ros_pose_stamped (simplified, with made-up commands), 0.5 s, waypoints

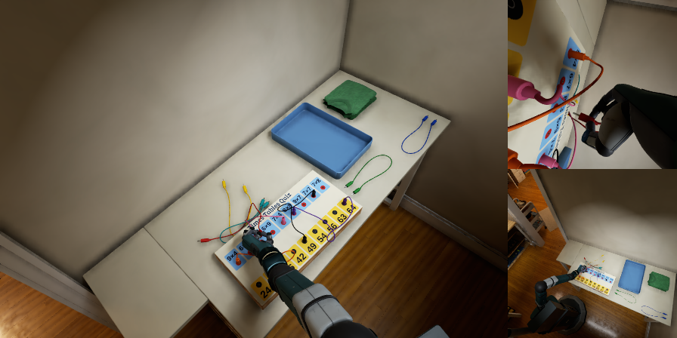R 3 -593 120, -59 -63 -50, 70 -71 6, 1, tips 17 34 107, 18 56 109, 7 45 62. Base. Camera 185 -127 1098, -23 -57 -79, -88 46 -8
pose: {position: {x: 0.0034, y: -0.5928, z: 0.1198}, orientation: {x: 0.806, y: 0.315, z: -0.452, w: 0.217}}
gripper: {position: 0.0012}
thumb: {thumb_x: 0.0168, thumb_y: 0.0343, thumb_z: 0.1068}
index: {index_x: 0.0185, index_y: 0.0556, index_z: 0.1087}
middle: {middle_x: 0.0065, middle_y: 0.0455, middle_z: 0.0620}
base: {forward: 0.0000, left: 0.0000, turn_left: 0.000}

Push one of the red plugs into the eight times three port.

pose: {position: {x: -0.0006, y: -0.5950, z: 0.1455}, orientation: {x: 0.778, y: 0.465, z: -0.421, w: 0.039}}
gripper: {position: 0.0000}
thumb: {thumb_x: 0.0189, thumb_y: 0.0483, thumb_z: 0.0998}
index: {index_x: 0.0215, index_y: 0.0425, index_z: 0.1007}
middle: {middle_x: 0.0065, middle_y: 0.0455, middle_z: 0.0630}
base: {forward: 0.0001, left: 0.0000, turn_left: 0.000}
